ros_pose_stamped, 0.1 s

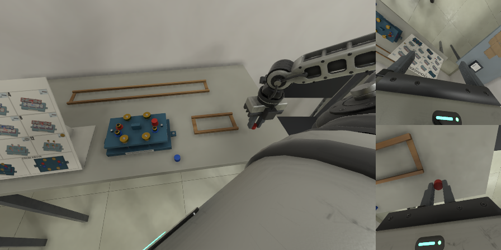R 240 -448 883, 0 0 -100, -48 -88 0, 21. L 411 368 1353, 0 0 -100, 0 100 0, 110. Base. Head -36 52. Camera 101 -44 1329, 50 -36 -79, -59 -81 0
right_pose: {position: {x: 0.2404, y: -0.4482, z: 0.8827}, orientation: {x: 0.968, y: -0.250, z: -0.002, w: 0.001}}
right_gripper: {position: 0.0209}
left_pose: {position: {x: 0.4108, y: 0.3679, z: 1.3527}, orientation: {x: 0.000, y: 1.000, z: 0.000, w: 0.000}}
left_gripper: {position: 0.1100}
base: {forward: 0.0000, left: 0.0000, turn_left: 0.000}
head: {pan: -0.630, tilt: 0.909}

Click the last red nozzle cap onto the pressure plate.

right_pose: {position: {x: 0.2645, y: -0.4133, z: 0.9221}, orientation: {x: 0.966, y: -0.260, z: -0.001, w: 0.000}}
right_gripper: {position: 0.0000}
base: {forward: -0.0002, left: 0.0000, turn_left: 0.000}
